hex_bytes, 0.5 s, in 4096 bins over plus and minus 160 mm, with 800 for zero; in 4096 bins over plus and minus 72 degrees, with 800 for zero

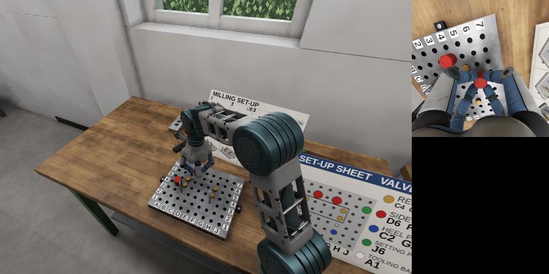R -33 617 468, 0 100 0, 99 0 12, 25, tips 0 -22 157, 22 0 157, 0 22 157, -22 0 157. Base. Head 24 43. Camera 1552, 0 68 73, 100 0 0

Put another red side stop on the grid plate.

7FB80686C800800800F0A800800800800800800800800800800800800800800800800800
